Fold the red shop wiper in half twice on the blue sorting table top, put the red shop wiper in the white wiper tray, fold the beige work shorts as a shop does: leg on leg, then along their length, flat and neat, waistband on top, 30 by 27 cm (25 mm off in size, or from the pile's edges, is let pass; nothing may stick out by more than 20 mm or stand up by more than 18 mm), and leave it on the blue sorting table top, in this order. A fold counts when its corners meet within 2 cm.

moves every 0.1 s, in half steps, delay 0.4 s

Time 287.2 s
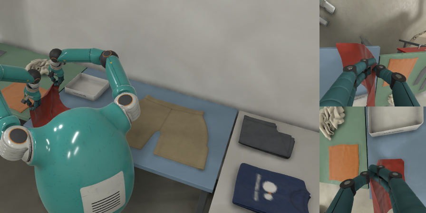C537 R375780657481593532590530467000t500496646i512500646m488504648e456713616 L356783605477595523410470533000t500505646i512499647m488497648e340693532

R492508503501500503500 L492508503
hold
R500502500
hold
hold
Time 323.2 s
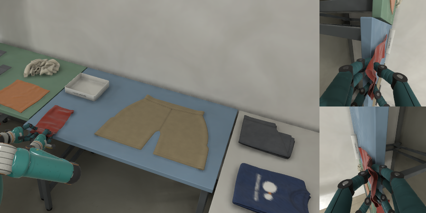C537 R379822593512534593489594468000t500491647i512506649m488507648e430784495 L357822602551533580511406532000t500508647i512492648m488491648e255785561

hold
Lt500481491m500515493
hold
hold
hold
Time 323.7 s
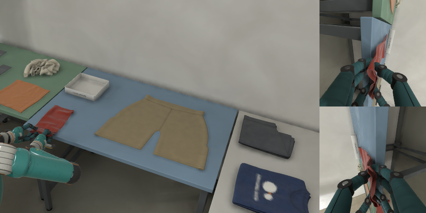C537 R378822593512533594489594468000t500492647i512505648m488505647e430784495 L357822602551533579511406532000t500508647i512494648m488492648e255785561

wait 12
R500496500498500501500 L500496500498500501500
R500492500494500502500 L500492500494500502500
R503488501493500503500 L498488501491500503500
R503486501489500504500 L499486503489500504500
R503482503484502504500 L501482504486500503500
R501478504482502504500 L501480504482500504500
R501476504481500505500 L500478504479500508500
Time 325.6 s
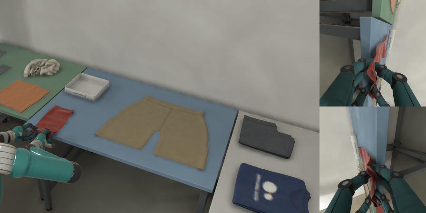C537 R379820593511536593488593465000t500492647i512505648m488505647e431782496 L357821602550536578512407535000t500508647i512494648m488492648e254783562

R503474507479500506500 L500476506478500508500
R504474511477500507500 L502474510477500507500
R505474513475500507500 L503476514477500507500
R506474517475500507500 L504476518475500507500
R507474519475500507500 L505476519475500507500
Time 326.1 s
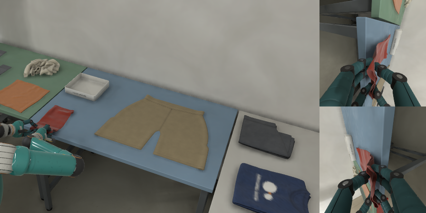C537 R379815594510551586484586451000t500492647i512505648m488505647e433774502 L357815602548551571517415549000t500508647i512494648m488492648e255776568

R507474519475500507500 L503476520475500507500
R507476519475500507500 L503478520475500507500
R508478521475500507500 L504480522475500507500
R508480522475500507500 L507480523476500509500
R509480524475500507500 L505480524476500509500
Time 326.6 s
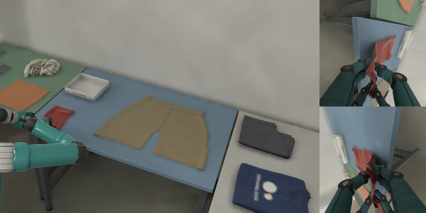C537 R380809598506569572479571433000t500492647i512505648m488505647e435762510 L358809606545568558521429567000t500508647i512494648m488492648e258765575

R509480524475500507500 L505480526477500507500
R509480524475500507500 L506482528477498507500
R510482526476502505500 L507484530475498507500
R511484530476502505500 L507484530475500507500
R511486530475500507500 L507488531476500509500
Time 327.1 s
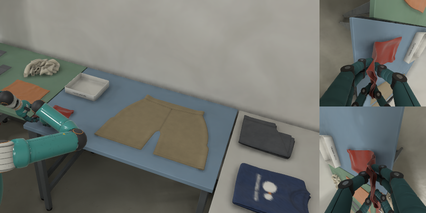C537 R381803603500585553475552418000t500492647i512505648m488505647e432752519 L360803612540583540526449582000t500508647i512494648m488492648e263756579

R509488531477500507500 L506490534478500508500
R511490530479500506500 L507492531479500506500
R510494528478500504500 L506494528479500506500
R509496524480500503500 L505496526483498506500
R508498521486500503500 L505500524487498505500
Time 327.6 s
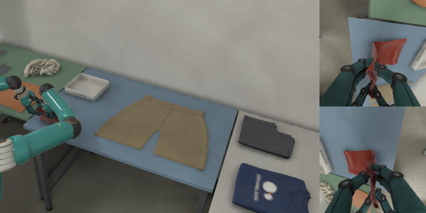C537 R383798610494595532472529409000t500492647i512505648m488505647e423745528 L362799619534592519528471592000t500508647i512494648m488492648e273749581

R506498517489502504500 L503500520489500504500
R505498513490502502500 L502500516491500503500
R503500509494500500500 L500500511494500502500
L500500506
R503500501
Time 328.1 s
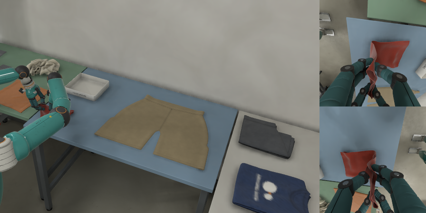C537 R385797617489598515472512405000t500492647i512505648m488505647e409740537 L364798625530595502528489595000t500508647i512494648m488492648e287745580

L498502501501500502500
L498502501
hold
hold
hold
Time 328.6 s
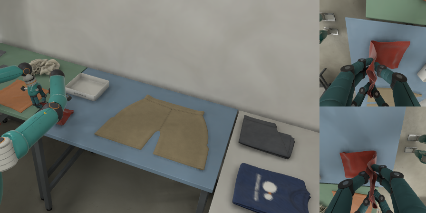C537 R386797618488599511471507404000t500492647i512505648m488505647e404739538 L364798627529596499529493595000t500508647i512494648m488492648e290743579

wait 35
R501502504498500501500 L499502503498498501500
R500502506 L500504506
R502502510497500499500 L503504509496500501500
R502504510496500500500 L504504511496500501500
R500502511 L505502509
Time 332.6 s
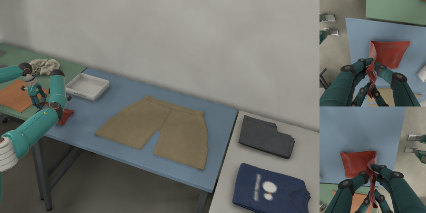C537 R386797619488599510472507404000t500492647i512505648m488505647e403739539 L364798627529596498529493596000t500508647i512494648m488492648e291743579

R498502507497500499500e426478515 L503504507498498501500
Re444484510
hold
hold
hold
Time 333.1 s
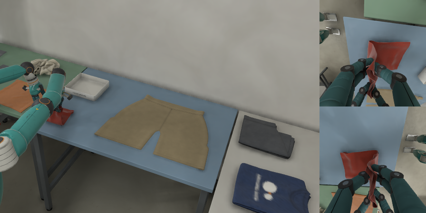C537 R385798621488599507472504404000t500492647i512505648m488505647e389735543 L365799630528596495528497596000t500506647i512494648m488493648e299740576

hold
hold
hold
Re516504498 L499500498
R499500498 L499500496 B502500500
R500502494 L496500495 B503500500
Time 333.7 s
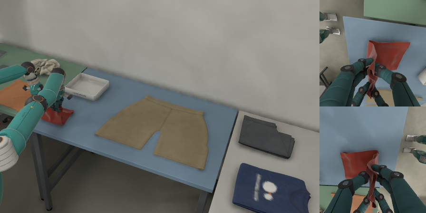C537 R385798621488599507472504404000t500492647i512505648m488505647e386734543 L365799629528596495528497596000t500506647i512494648m488493648e299740576

R498500494 L496500495 B504500500
R497502493 L497500493 B504500500
R496500489 L494500489 B505500500
R495500487 L493500488 B506499500
R495502487 L495500487 B508499500
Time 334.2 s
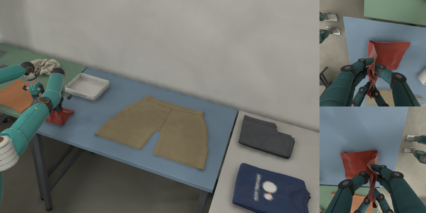C537 R386798621489599507472504404000t500492647i512505648m488505647e394736543 L365799629528596495528496596000t500506647i512494648m488494648e297741578

R496500484 L494500485 B509500500
R494500483 L492502484 B509500500
R491500482 L491500482 B509500500
R492500479 L490498480 B510499500
R492500478 L490500478 B512499500
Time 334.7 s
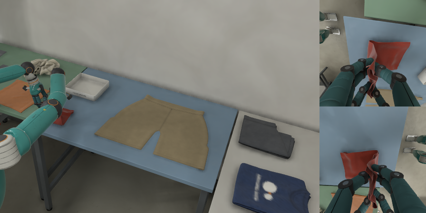C537 R386798621489599507472504404000t500492647i512505648m488505647e405739543 L365799629528596496528496596000t500506647i512494648m488494648e292744583

R492500478 L490502478 B513500500
R492502478 L489502476 B513500500
R488502474 L486500475 B513499500
R490498472 L488498473 B514499500
R491500471 L490500472 B514500500
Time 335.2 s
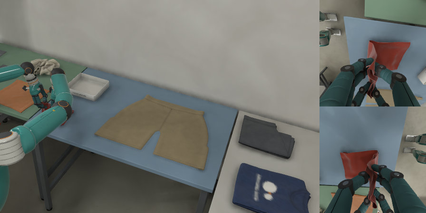C537 R386798621489599508472504404000t500492647i512505648m488505647e415741546 L365799629528596496528496596000t500506647i512494648m488494648e286747590

R490502474 L488502473 B515500500
R486500473 L485500471 B516499500
R487500471 L487498471e475498503 B516499500
R490502467 L489500470 B516499500
R488500468 L486500469 B516499500
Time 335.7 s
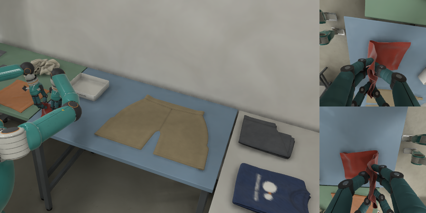C537 R385798621489599508472504404000t500492647i512505648m488505647e424744549 L365799629528596496528496596000t500506647i512494648m488494648e282750598

R486500469 L484502470 B516500500
R486500469 L486500469 B517500499
R486500469 L486498469 B517499499
R488500468e517500489 L486500469 B517499500
R488500468499500503500e517500489 L486500469 B517499500
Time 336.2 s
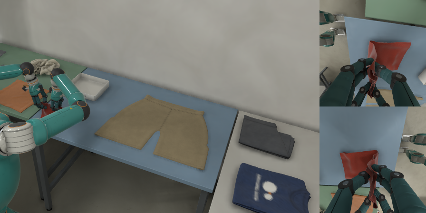C537 R385798621489599508472504404000t500492647i512505648m488505647e432746554 L365799629528596496528496596000t500506647i512494648m488494648e278751606

R486500469 L486500469 B517499500
R486500469 L486500469 B517500500
R488500468 L486500469 B516500500
R489500470 L486500469 B516499500
R489500470 L486500469 B516499500
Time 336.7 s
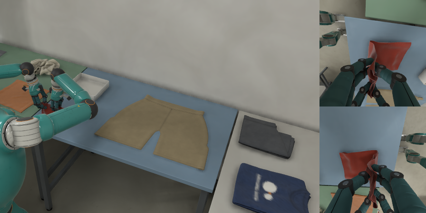C537 R385798620488599507471504404000t500492647i512505648m488505647e440746560 L365799629528596496528496596000t500506647i512494648m488494648e276752615

R489500470 L487500471 B516499500
R489500472 L488500473 B515499500
R489500472 L488500473 B514500500
R489500472 L488500473 B514500500
R488500474 L488500474 B514500500
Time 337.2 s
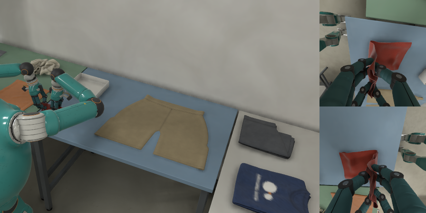C537 R385798620488599507471504404000t500492647i512505648m488505647e447748565 L365799628528596496528496596000t500506647i512494648m488494648e275753622

R490502478 L489500476 B513499500
R492502478 L490500478 B512499500
R492500478 L490500478 B511499500
R492498479 L490500480 B511500500
R493500481 L491500482 B510500500
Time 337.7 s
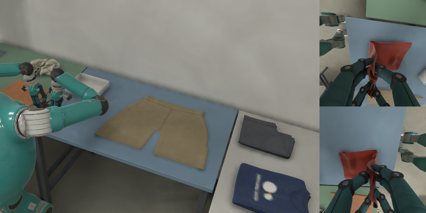C537 R385798620488599507471504404000t500492647i512505648m488505647e451749571 L365799628528596496528496596000t500506647i512494648m488494648e275754629

R494500483 L492500484 B509500500
R494500483 L494500483 B508500500
R494500485 L494498485 B508499500
R496500489 L494500489 B507499500
R498500490 L495500491 B506500500
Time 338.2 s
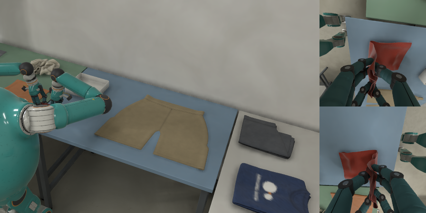C537 R385798620488599507471504404000t500492647i512505648m488505647e454750575 L365799628528596495528496596000t500506647i512494648m488494648e275755633

R496500491 L495500491 B504500500
R497500493 L495498493 B503500500
R498500494 L498498494 B503500500
R500500496
L500500500
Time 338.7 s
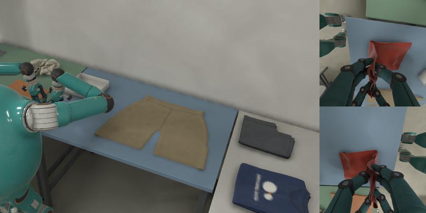C537 R385798620488599507471504404000t500492647i512505648m488505647e456750578 L365799628528596495528496596000t500506647i512494648m488494648e275755636

hold
hold
hold
hold
R501500504498500501500 L501500504498500501500
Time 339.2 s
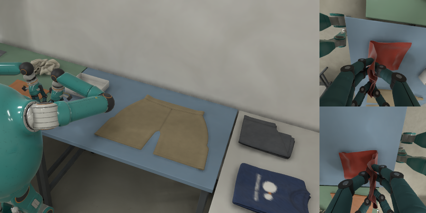C537 R385798620488599507471503404000t500492647i512505648m488505647e456750579 L365799628528596495528496596000t500506647i512494648m488494648e275755637

R500500506496500501500 L503500507496500501500
R502500512494500502500 L502500512494500502500
R504500516493500503500 L503500514493500503500
R504500518490500502500 L504500518491500504500
R505500519488500502500 L505500519488500502500
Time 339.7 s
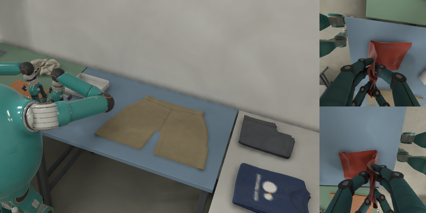C537 R385798621488599506471502404000t500492647i512505648m488505647e456750579 L365799629527596494528498596000t500506647i512494648m488494648e276755637

R507500523487500505500 L507502523486500503500
R508500527485500506500 L507502525485500506500
R506500528484500504500 L508500527483500506500
R506502528484500504500 L508500527484500504500
R508504527485500506500 L508504527486500503500
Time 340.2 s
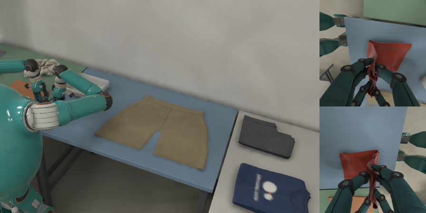C537 R387798626484599494471490405000t500492647i512505648m488505647e453750582 L367799634524595483528510595000t500506647i512494648m488494648e278755638

R507506525487500505500 L508508527487500505500
R507510525489500504500 L507510525487500505500
R507514525488500502500 L507512525489500504500
R507514523486500503500 L507514523489500504500
R507514523489500504500 L505516524489498504500
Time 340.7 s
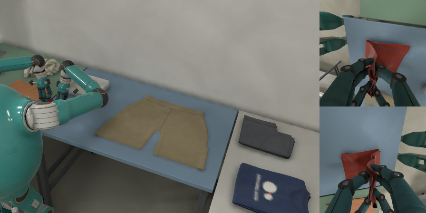C537 R388799633480596481472476407000t500492647i512505648m488505647e447749586 L368800641520593470528524593000t500506646i512494648m488494648e285755639

R507516523491500504500 L507516523491498504500
R506518521492500501500 L506516521493500503500
R506520521492500501500 L505520519493500503500
R505520519493500503500 L505522519493500503500
R504520518494500502500 L504520518494500502500
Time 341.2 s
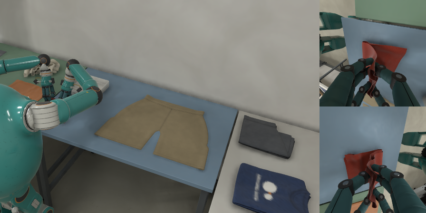C537 R390803639476592470474464410000t500492647i512505648m488505647e439750591 L370804647517590460526536590000t500506646i512494648m488494648e292755639

R506520515 L506520515496500501500
R504520511497500499500 L504520511
R504518509 L504518509
R501516508 L501516508
R502514506502500499500 L500514506
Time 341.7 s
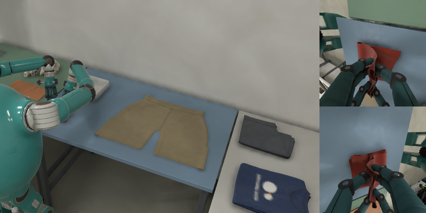C537 R392809645475590464474458413000t500492647i512505648m488505647e430750595 L372810652515587453525542587000t500506646i512494648m488494648e300756638

R501512504 L501510504
R501508502 L501508504
hold
hold
hold
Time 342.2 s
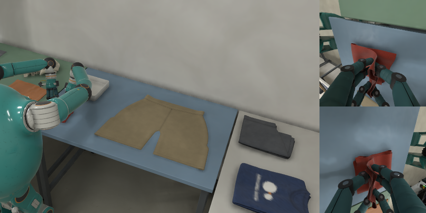C537 R392813646475590464474458413000t500492647i512505648m488505647e426751596 L372813654515587454525542587000t500506646i512494648m488494648e302757637

hold
R501502502 L500502500
R501506504 L501504502
R501508504 L501506504499500498500
R501508504 L501508504
R501508504 L500510504
R501508504 L501508504
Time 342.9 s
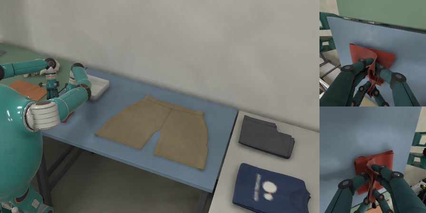C537 R392813647475590464474458413000t500492647i512505648m488505647e425751596 L372814654515587454525542587000t500506646i512494648m488494648e303757637

R501508504 L501506502
R501506502 L501506502
L501504502498500501500
hold
hold
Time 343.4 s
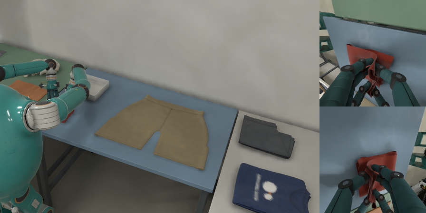C537 R392816648475590464474458413000t500492647i512505648m488505647e422751597 L372816655516587453526542587000t500506646i512494648m488494648e304758637

hold
Rt500514493i500488494m500492496 L498498501502500499500t500487493i500510495m500511495
R501498502501502502500t500503496i500499496m500501498 Lt500498496i500501497m500501497
Rt500491498i500511498m500511499 L500498500t500511499i500490499m500490499
R500498500t500487499i500515499m500514500 L501498502t500515499i500486499m500486499
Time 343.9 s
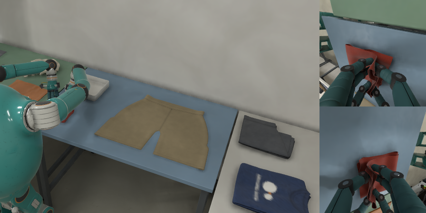C537 R392816648475590464474458413000t500492647i512505648m488505647e422751597 L372817655515587453526543587000t500506646i512494648m488494648e305758636

R500498500t500486500i500516500m500515501 L501496502t500516501i500485501m500485500
R501496502t500492501i500509501m500509501 Lt500509500i500491500m500492500
Ri500503500m500503500 L500498500t500503500i500497500
R501498502 L501498502
R501498502t500501500 L501496502t500499500
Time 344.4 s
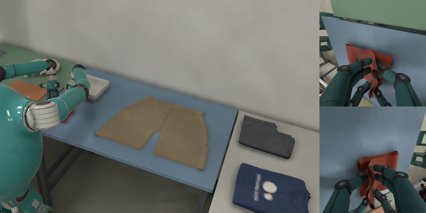C537 R392816648474590464474458413014t500484645i512514646m488515646e422751597 L372817656516587454526542587014t500516645i512485646m488485646e305758637

hold
hold
L500500500
hold
hold
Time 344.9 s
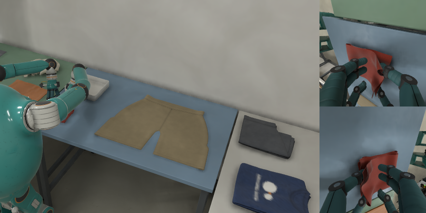C537 R393815648474590464474458413025t500478646i512520647m488520646e422751597 L372816656516587453526542587025t500522645i512480646m488480646e305757637

R501498502 L501500502503500501500
R501498504502498499500 L502500506
R501498508504498499500 L504500509504500499500
R502500512506500498500 L504500511506500498500
R504498516507500497500 L504498516507500497500
R504496518509500496500 L505498519510500498500
R504494518509500496500 L505496519510500498500
R504492518511500496500 L504492518511500496500
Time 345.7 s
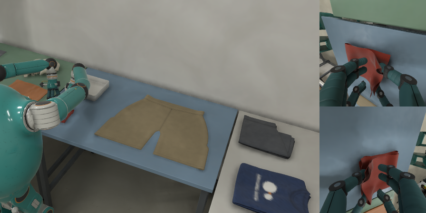C537 R393815650475591466474460412025t500479645i512520647m488520646e421750597 L373816657516588456526540588025t500521645i512480646m488480646e305757637

R504488516513500495500 L504488516513500495500
R502484512513500495500 L502484512514500497500
R503482507514500497500 L503480507516500496500e476486509
R501478504514500497500 L501478504513500495500
R500478500511500496500e535488491 L500478500511500496500
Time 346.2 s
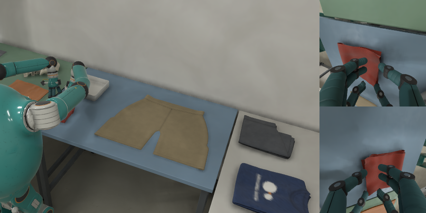C537 R394813655478594475473469409025t500479645i512520647m488520646e424748597 L374814663518592464527530592025t500521645i512480646m488480646e304755638

R499480498511500496500e531486491 L499480498509500496500
R499480496510500498500 L499480496509500496500
R498478494510500498500 L498478494509500496500
R498482490508500499500 L496482491509500496500
R498480488507500497500 L498480488507500497500
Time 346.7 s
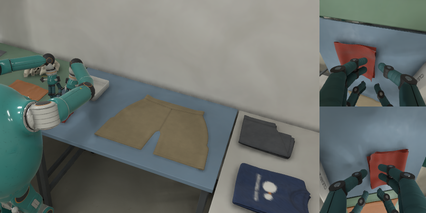C537 R395808656483598486472482406025t500479645i512520647m488520646e433746595 L375809664521595476528517595025t500521645i512480646m488480646e298753639

R498484488507500497500 L498484488507500497500
R496486489506500498500 L496488489506500498500
R497490493504500499500 L496490491504500499500
R498492494 L500492494
hold
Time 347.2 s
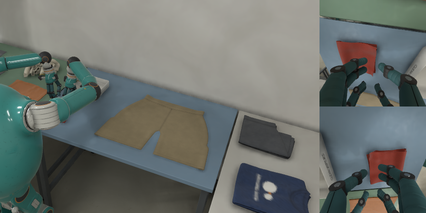C537 R394802654485599495472491404025t500479645i512520647m488520646e440745592 L374803662524596485528508596025t500521645i512480646m488480646e291751640

hold
L498500501
hold
hold
hold
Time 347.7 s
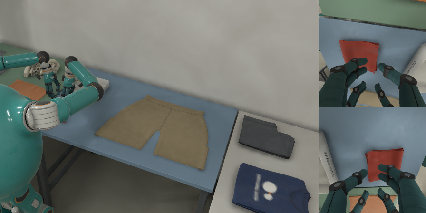C537 R394800652486599498472494404025t500479645i512520647m488520646e442744591 L374801660525596487528505596025t500521645i512480646m488480646e290751640

R504502499503500503500t500505500i500495500m500495500 L500504494503500501500t500508500i500492500m500492500
R508504499505502507500 L500508487504502505500
R514506497506502511500t500505500i500495500 L497512480505504507500
R518506496507502514500t500502500i500499500m500499500 L497514475505504509500m500497500
R522510496511504517500t500504499i500497499m500497499 L496518472506504511500
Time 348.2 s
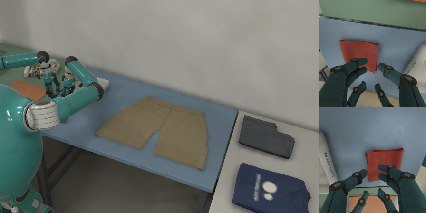C537 R394800652485599499472494404023t500480645i512520647m488520646e442745590 L374801660525596488528505596026t500522645i512479646m488479646e289751640

R522510496511504519500t500502500i500498500m500497500 L497520469509504512500
R520512497511504519500t500504499i500497499m500497499 L498522471509504512500
R518512497512504521500t500508497i500494498m500494498 L498520473507504512500
R516514496510504522500t500501500i500499500m500499500 L499520479506504511500
R514516497510502522500t500498501m500501501 L496520484505502509500
